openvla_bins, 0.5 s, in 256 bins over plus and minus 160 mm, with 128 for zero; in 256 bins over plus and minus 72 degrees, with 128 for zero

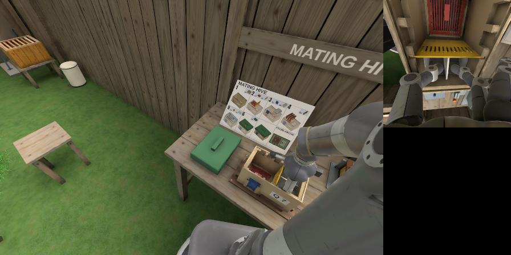R 413 225 669, 18 67 72, 60 -66 46, 17, tips 0 -21 176, 30 119 162, 0 19 178, -30 116 164. Base. Head 9 47. Camera 1566, 0 -68 -73

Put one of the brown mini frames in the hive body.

132 101 100 128 126 127 30 128 128 128 128 130 126 128 128 128 128 129 126 128 128 128 128 128
